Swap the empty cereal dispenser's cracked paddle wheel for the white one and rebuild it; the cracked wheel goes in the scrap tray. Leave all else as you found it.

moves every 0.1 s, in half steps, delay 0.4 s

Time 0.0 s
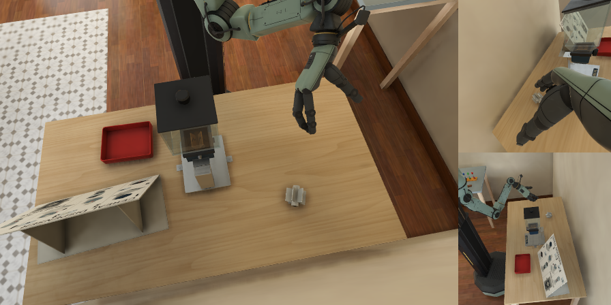C568 R565642334554560441417529452115t519487648i527625649m505626650r484626645e494645422

hold
Rm500498500
Ri497500500m500477498r500488501
Ri495500500m501448482r500451492
Ri493500499m502436455r502430465
Rm502455450r503441438
Rm502481465r503474446
Rm501496487r501495471
Rm500498492r500500491
Rm500500494
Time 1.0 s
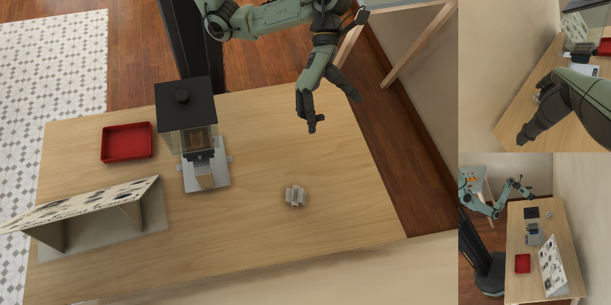C568 R565642334554560441417529452091t519487648i522623649m506571629r483575635e494645422

Rm500500496 B497500500
B489500500
B478500500
B467500500
B458500500
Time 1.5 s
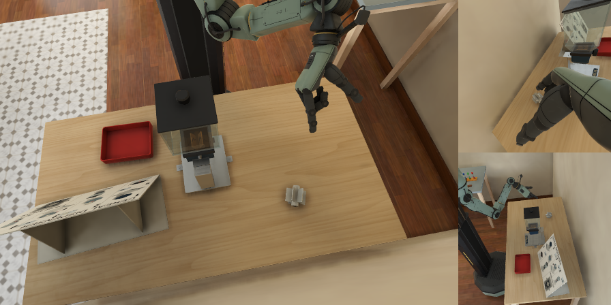C568 R565642334554560441417529452080t520487647i520621650m508552591r487548580e494645422

B451500500
B446500500
B444500500
B444500500
B446500500
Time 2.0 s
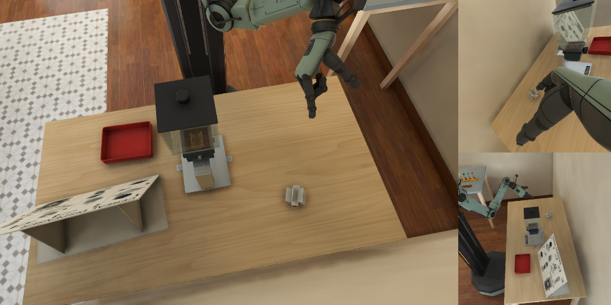C568 R567642348555560441417529452081t520487647i520621650m508553590r487548580e495645436

B450500500
B457500501
B466500501
B476500500
B486500500
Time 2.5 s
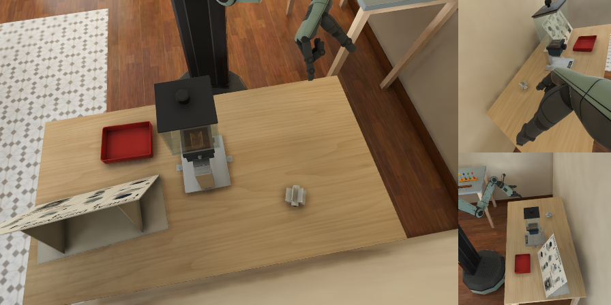C568 R569642379554560441417529452081t520487647i520621650m508553590r487548580e498645466

hold
hold
hold
hold
hold
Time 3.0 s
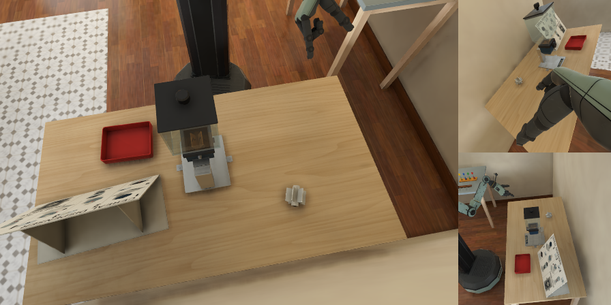C568 R571641396554559441417529452081t520487647i520621650m508553590r487548580e499645483

R480488489501502502500t500501500i500499500
R459480475501504504500t500504501i500496500
R440470459502506506500t500508501i500494500
R427462451502508508500t500510501i500494499
R420458449505510509500t500511500
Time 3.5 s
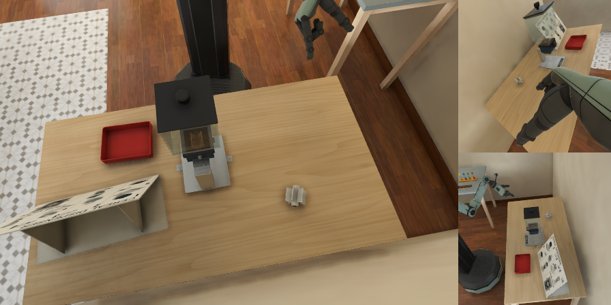C568 R571642396555560441417529452081t520487647i520621650m508553590r487548580e499645483

R420458449503510510500t500510500
R421458446503510510500t500510500i500497499
R419460447503512510500t500510500i500494500
R419460447503512510500t500511500i500491500
R419462447503510510500t500511500i500490500
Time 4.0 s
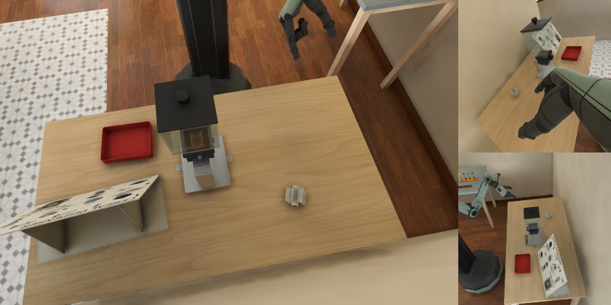C568 R554633385547564440413525458063t520499649i520608651m508553590r487548580e497643476

R419462447503510510500t500510500i500490500
R419462447503510510500t500510500i500490500
R419464447503510510500t500509500i500489500
R419466447503510510500t500506499i500491499m500500499r500500499
R418464447503510510500t500498500i500499500m500499500r500501500
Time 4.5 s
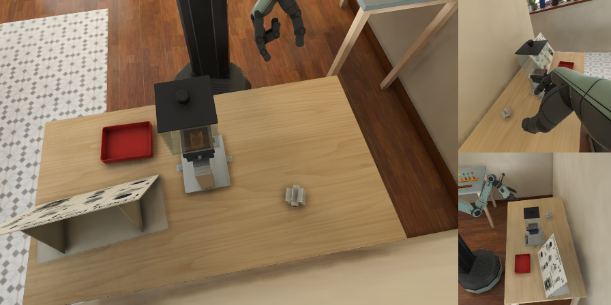C568 R531622370536570438407518467042t520515649i520599650m508553590r487548580e496639464

R418464447502510508500t500499500i500499500m500500501
R417466445500510508500t500503500i500496500m500500501
R419468445501510510500t501517497i502482496m500500497r500500497
R419468447503510510500t500502500i499500500m500500499r500499500
R423470450503510510500
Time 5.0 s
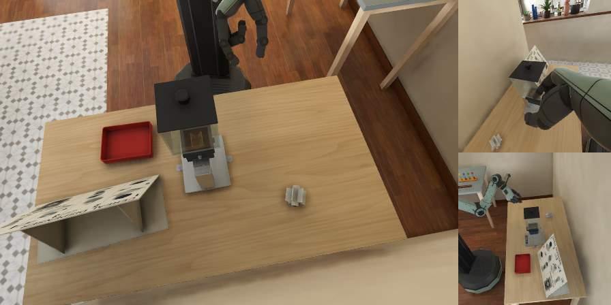C568 R507612355524575438404511476024t520526648i520586650m508552589r487548579e492633450

R431474456502508508500m500500502
R444478465500506506500
R461482474499504504500
R477490486t500499500
R490494495499502502500
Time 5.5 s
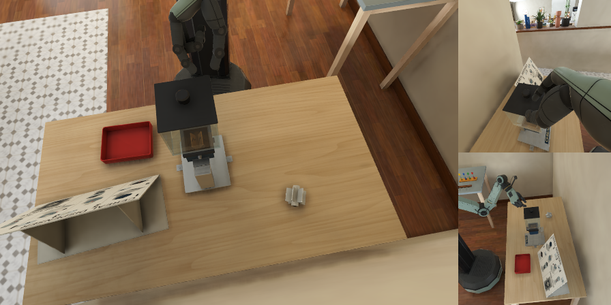C568 R484604340512578439401503485018t520530648i520582650m508552589r487548579e485624437

hold
hold
R500502500
hold
hold
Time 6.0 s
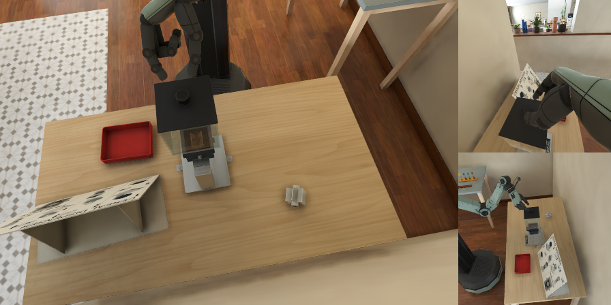C568 R474600334507579439401500488022t519527649i520585650m508552590r487548579e481620432

R502518491
R503538482501500498500
R503544480
R501538483500500500500
R500534487
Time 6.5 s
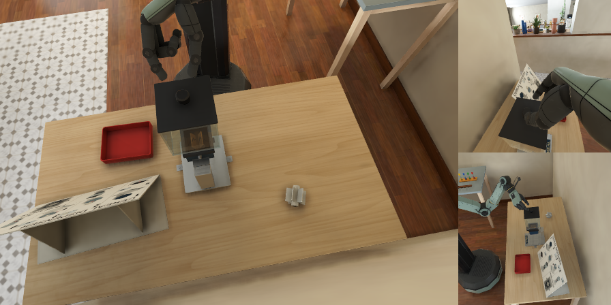C568 R474600334507579439401500489023t519527649i520585650m508552590r487548579e481620432

R502528491t500502500i500498500
R501516496t500505500i501494500
R499506498t500508500i501491500
Rt500510500i501489500
Rt500506500i501494500
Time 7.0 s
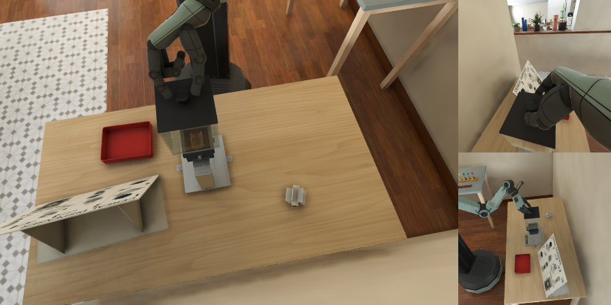C568 R474610329507579439401500489023t519527649i520585650m508552590r487548579e480623434

Rt500502499i500496499m500500499
Rt501509497i502490496m500500497r500501497
R499498498t501515495i502484494m500499496r500500496
R500484500t501516496m500500496
R502468501t501517496i502484496m500500496r500500497
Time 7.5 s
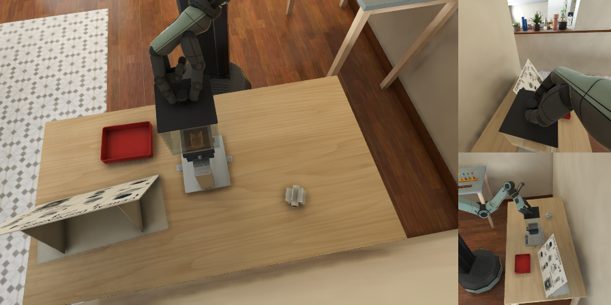C568 R475613329507579439401500489013t520533649i521578651m508552590r487548579e480624435

R516454506t502517496m500500496r500500497
R536450510500498500500m500500496r500500497
R567462515500492500500i503484495m500500496r500501497
R594484520500490500500m500500496r500501497
R606498525500490500500
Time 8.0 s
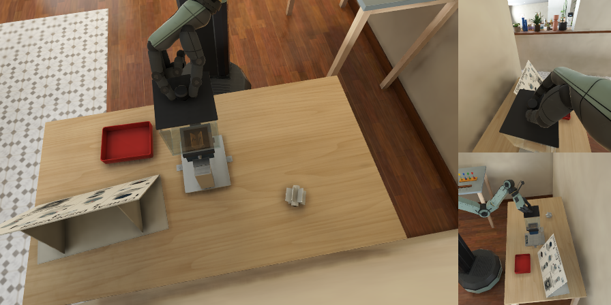C568 R475608329507579439401500489012t519533648i521577650m508552584r487548575e480622433

R604508527500488500500m500501497r500501497
R598520529500488500500
R595532530500488500500
R589544532500486500500t503516496m500501499r500502499
R583556534499486498500
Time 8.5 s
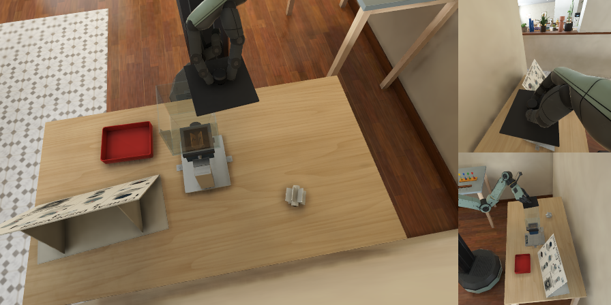C568 R498602334512579440402500481012t519534648i521577650m508552578r487549570e491618434

R573568535499486498500
R563578536500488500500
R552586535500488500500
R543590533500488500500
R539592532500488500500
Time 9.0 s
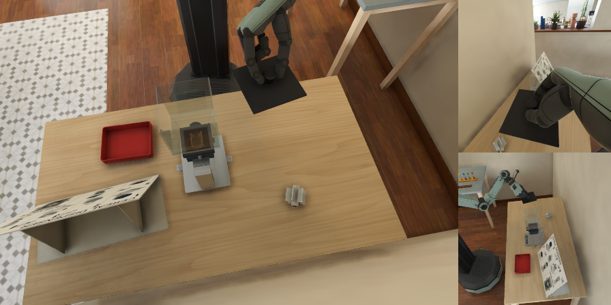C568 R523614343519579441405500469013t520533648i521576650m508554576r486552568e500623444

R535594533501488498500
R533596534501490498500
R533596534500490500500
R535596533500488500500
R534596531500488500500
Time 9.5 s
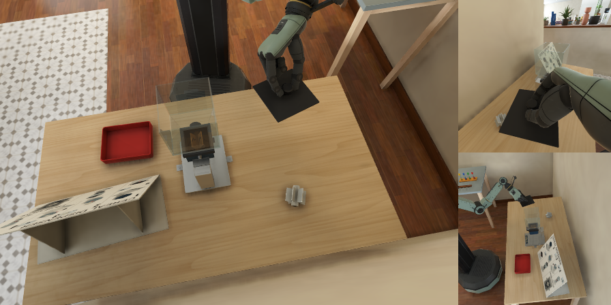C568 R537639352525579444409499459013t520533648i521576650m508554576r486552568e499633457

R534596531500490500500
R533596532499490498500
R535594533499488498500
R533594532500490500500
R530592531500490500500
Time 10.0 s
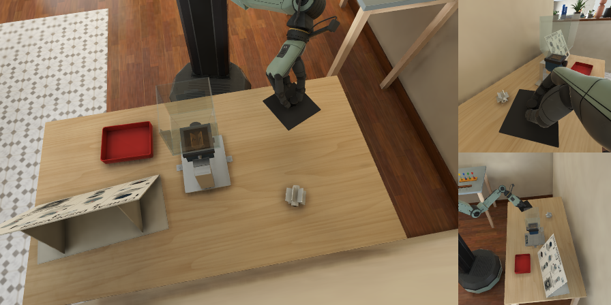C568 R547667361531579447414500450013t520533648i521576650m508554576r486552568e495641468

R526588526500490500500
R515574516
R506556507
R501540502
R498528501
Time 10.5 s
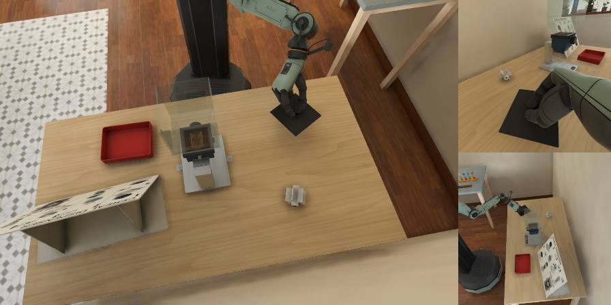C568 R557694370536579450419499442013t520533648i521576650m508554576r486552568e494644474

R500514500
R500502500
hold
hold
Rt501508498i500492498
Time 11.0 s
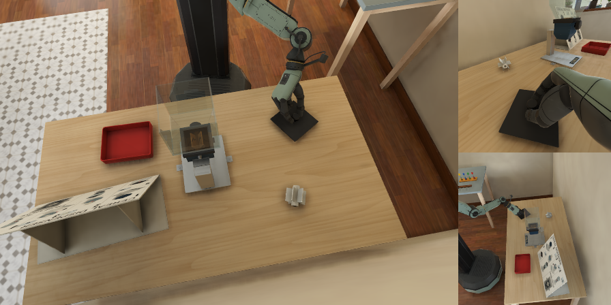C568 R558707371536579450420499440013t520533648i521576650m508554576r486552568e496643474

R500498500t499500500i500499500
Rt500499500i500501500
R500498500
Rt501500500i500501500
Rt500499500
Rt501495500i500505500m500500501r500500501
Rt500493500i499507500m500499506r500498505
Rt500496500m500498509r500497508
Rt499499500m500498509r500497508
R500498500m500500507r500499506
R500484500m500500503r500500504
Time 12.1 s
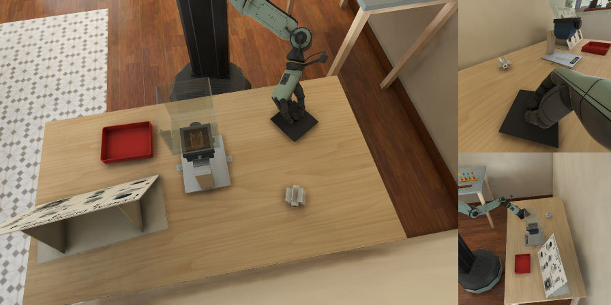C568 R558706371536579450420500440018t520530649i521580651m508554576r486552568e496643474

R500466500t500501500m500501502
R498444501m500500502
R498424499
R492410494
R486402489
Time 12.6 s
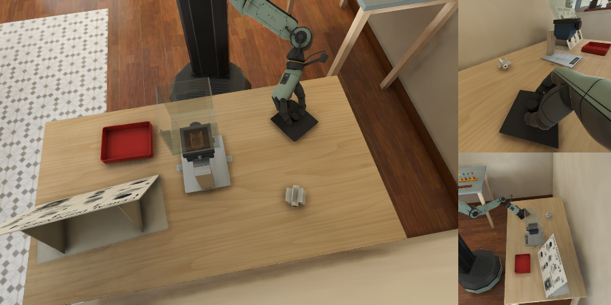C568 R558705371537579450420499440024t519526649i520586651m508552588r487549578e495643474

R480400483502502499500
R474400476502504499500
R468404470502506501500
R460410464503510503500
R454414459503512503500
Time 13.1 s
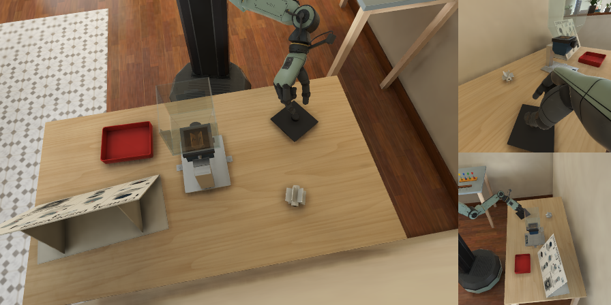C568 R557683370537579450420500440023t520527649i520586651m508552590r487549579e493645475

R450418457504512501500
R446422453504512501500
R444426452503512503500
R442426453503512503500
R443424454505512503500
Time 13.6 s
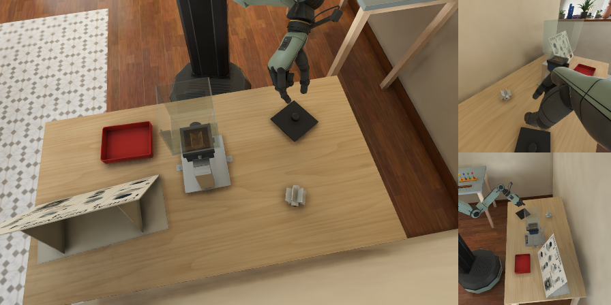C568 R546657362532580450416500446023t520527649i520586651m508552590r487549579e495641468

R445424454505512503500
R444426452502510501500
R442428453502510501500
R438428454505512503500
R434430455505514503500
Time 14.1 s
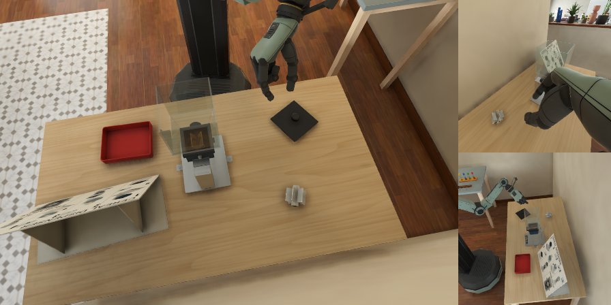C568 R531636349526583450410501456023t520527649i520586651m508552590r487549579e496633454

R431436456503514503500
R423446460503514503500
R416454462505514503500
R407468469504512501500
R405482474502510501500
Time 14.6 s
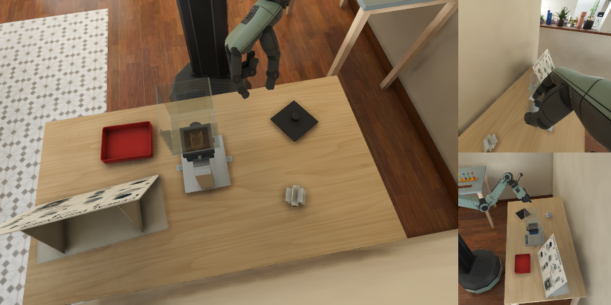C568 R513616336519585452406502466023t520527649i520586651m508552590r487549579e496620438

R411498483502508501500
R424506489502508501500
R444510496501506502500
R466510500501504502500
R484506501
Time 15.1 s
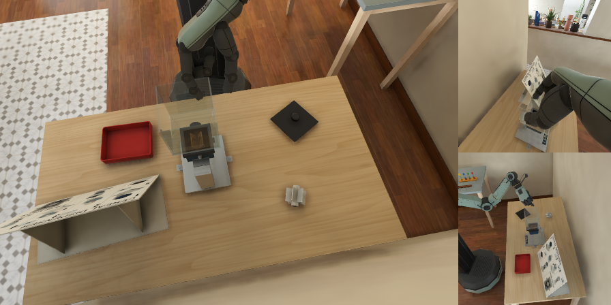C568 R489605326512588453403501478023t520527649i520586651m508552590r487549579e487611427

hold
R500500500
hold
hold
Rt500492501i499511499m499502505r500500502
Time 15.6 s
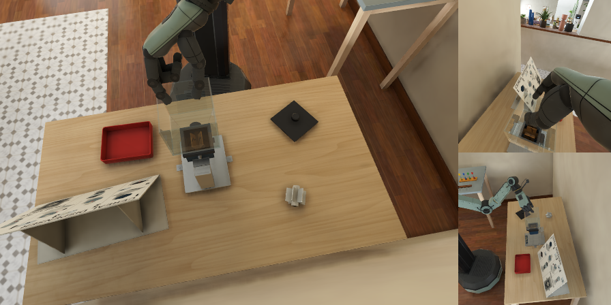C568 R475607325509588454402501482023t520527649i520586651m508552590r487549579e480612425

Rt498469500i500534495m498515526r499501515
Rt499448491i502551486m496554544r497530547
Rt498444480i503550480m497586533r496582550
Rt499463481i504534481m499585508r498601523
Rt500480484i506518488r501568498
Rt502493492m501521492r502526491
Ri503503498r500511493
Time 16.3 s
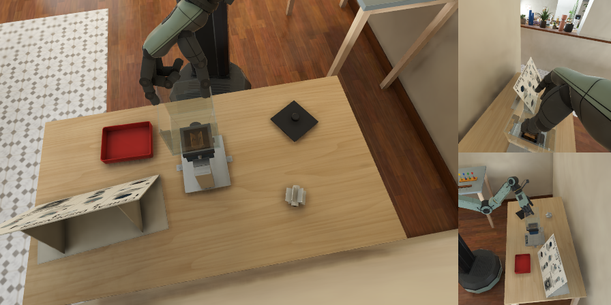C568 R475607325509588454402500482078t518497649i520619646m506569619r485552601e480612425

Rt501499498
R500504500t500502501i500499502m500498502r500502501
R500522500t500506504i500495505m500494505r500494507
R501544502t500508508i500492508m500491508r500490510
R502550501t500510509i500490509m500490509
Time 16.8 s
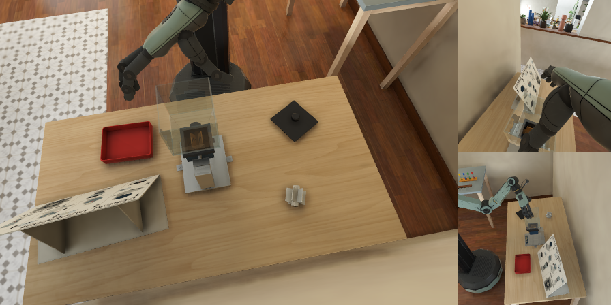C568 R475607325509588454402500482115t519457626i527655626m505655627r484650626e480612425

R502546501t500508508i500497503m500499502r500497503
R501540502t500504503i500496502m500499500r500497502
R498532501t500496497i500498501m500499501
R498518501t500499499i500494505m500494505r500495504
R500508500t500504502i500492507m500491508r500493506
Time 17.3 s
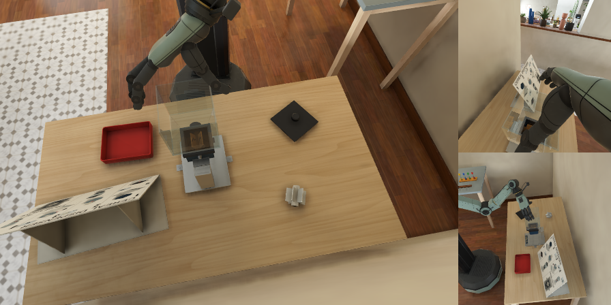C568 R475615325509588454402501482115t519465634i527647634m505647635r484646632e480616428

Rt500509506i500490508m500489508r500490507
Rt500509505i500489507m500489507r500489507
Ri500489506m500489506r500489506
Rt500504502i500489505m500489504r500489504
Rt500505503i500499500m500489503r500500499
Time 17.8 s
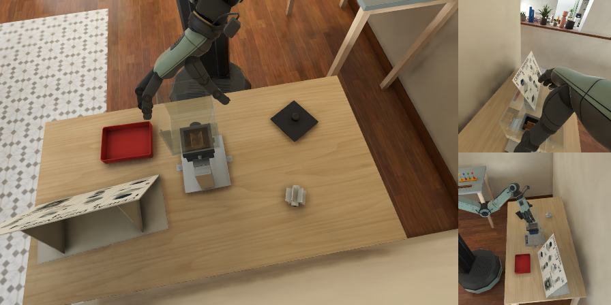C568 R475623325509588454402501482115t519468636i527640640m505641640r484640637e479620431

Rt500508505m500489501
Ri500501500m500498501r500501500
Rt500508501i500493503m500495501r500501500
Rt500520503i500485504m500490501r500499501
Rt500527504i499479505m500486501r500497501
